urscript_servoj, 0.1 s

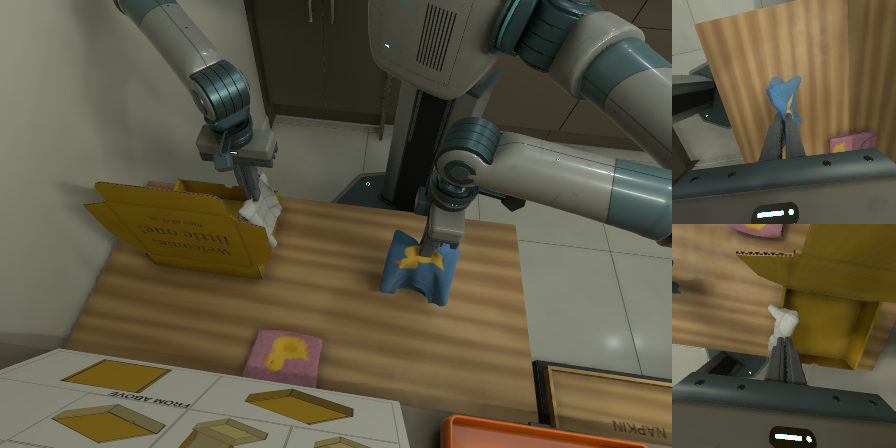R joints 102 27 -106 109 -82 77 -132, 554 -88 185, 0 1 -100, 52 -85 -1, 3. L joints 103 56 -102 134 -86 84 16, 442 260 201, 0 0 -100, 87 48 0, 6. Torso joints 703. Base. Camera 814 342 835, -41 -33 -85, -63 77 1
servoj([1.7887, 0.4777, -1.8423, 1.9020, -1.4371, 1.3418, -2.3059]) # right
rq_move(250) # right
servoj([1.7994, 0.9849, -1.7768, 2.3445, -1.4983, 1.4705, 0.2782]) # left
rq_move(243) # left
set_torso([0.703])
set_base([0.000, 0.000, 0.0000])

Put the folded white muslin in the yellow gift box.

servoj([1.7411, 0.5045, -1.8611, 1.8710, -1.4754, 1.3136, -2.3569]) # right
rq_move(247) # right
rq_move(240) # left
set_base([0.000, 0.000, -0.0002])
